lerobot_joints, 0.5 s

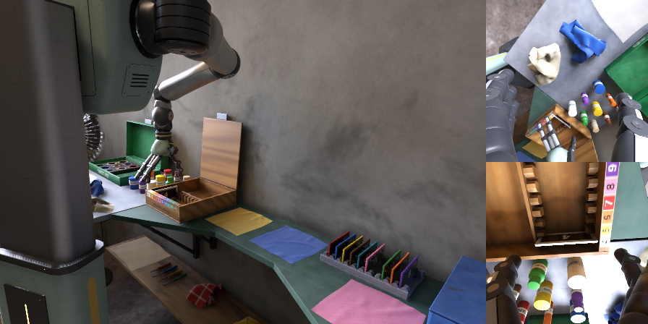R joints 84 -3 -111 84 -68 -4 22, 447 77 108, 0 1 -100, -90 43 1, 123, tips 0 -71 145, 23 102 129, 0 70 146, -23 102 129. L joints 137 75 -134 133 -84 9 -22, 368 373 303, -1 0 -100, 97 25 -1, 126, tips 0 76 145, 23 -74 147, 0 -74 147, -23 -74 147. Torso joints 880. Base. Camera -543 -585 454, 92 32 -24, 33 -94 2
{"right_j1.pos": 83.6, "right_j2.pos": -3.1, "right_j3.pos": -111.2, "right_j4.pos": 83.5, "right_j5.pos": -68.0, "right_j6.pos": -4.1, "right_j7.pos": 22.3, "right_grip.pos": 98, "right_thumb_x.pos": 0.0, "right_thumb_y.pos": -71.4, "right_thumb_z.pos": 145.4, "right_index_x.pos": 23.0, "right_index_y.pos": 102.3, "right_index_z.pos": 129.4, "right_middle_x.pos": 0.0, "right_middle_y.pos": 69.7, "right_middle_z.pos": 146.2, "right_ring_x.pos": -23.0, "right_ring_y.pos": 102.3, "right_ring_z.pos": 129.5, "left_j1.pos": 136.6, "left_j2.pos": 75.3, "left_j3.pos": -134.2, "left_j4.pos": 132.7, "left_j5.pos": -84.1, "left_j6.pos": 9.0, "left_j7.pos": -21.8, "left_grip.pos": 100, "left_thumb_x.pos": 0.0, "left_thumb_y.pos": 75.7, "left_thumb_z.pos": 144.9, "left_index_x.pos": 23.0, "left_index_y.pos": -74.1, "left_index_z.pos": 146.5, "left_middle_x.pos": 0.0, "left_middle_y.pos": -74.1, "left_middle_z.pos": 146.5, "left_ring_x.pos": -23.0, "left_ring_y.pos": -74.1, "left_ring_z.pos": 146.5, "t1.pos": 879.6, "forward.pos": 0.0, "left.pos": 0.0, "turn_left.pos": 0.0}

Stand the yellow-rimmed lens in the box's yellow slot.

{"right_j1.pos": 84.7, "right_j2.pos": -2.8, "right_j3.pos": -110.1, "right_j4.pos": 84.7, "right_j5.pos": -69.3, "right_j6.pos": -3.3, "right_j7.pos": 23.1, "right_grip.pos": 98, "right_thumb_x.pos": 0.0, "right_thumb_y.pos": -71.5, "right_thumb_z.pos": 144.9, "right_index_x.pos": 23.0, "right_index_y.pos": 104.1, "right_index_z.pos": 127.6, "right_middle_x.pos": 0.0, "right_middle_y.pos": 69.2, "right_middle_z.pos": 146.2, "right_ring_x.pos": -23.0, "right_ring_y.pos": 104.0, "right_ring_z.pos": 127.6, "left_j1.pos": 136.6, "left_j2.pos": 75.3, "left_j3.pos": -134.2, "left_j4.pos": 132.7, "left_j5.pos": -84.1, "left_j6.pos": 9.0, "left_j7.pos": -21.8, "left_grip.pos": 100, "left_thumb_x.pos": 0.0, "left_thumb_y.pos": 75.8, "left_thumb_z.pos": 144.9, "left_index_x.pos": 23.0, "left_index_y.pos": -74.1, "left_index_z.pos": 146.5, "left_middle_x.pos": 0.0, "left_middle_y.pos": -74.1, "left_middle_z.pos": 146.5, "left_ring_x.pos": -23.0, "left_ring_y.pos": -74.1, "left_ring_z.pos": 146.5, "t1.pos": 879.6, "forward.pos": 0.1, "left.pos": -0.2, "turn_left.pos": 0.0}
